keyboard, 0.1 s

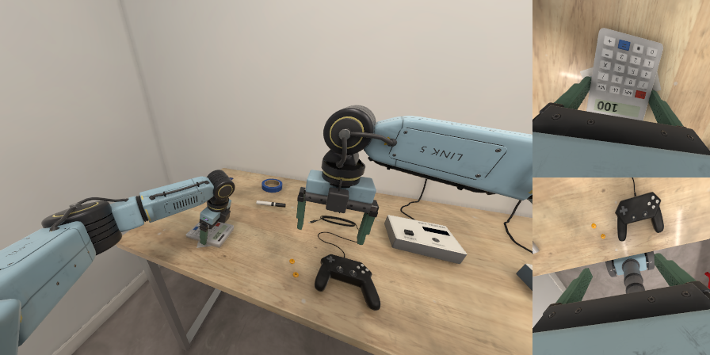R 133 265 286, 0 100 0, 94 0 -35, 110. L -193 459 493, -26 96 9, 36 0 93, 100. Camera 480, 0 45 90, 100 0 0

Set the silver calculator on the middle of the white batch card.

L> z10
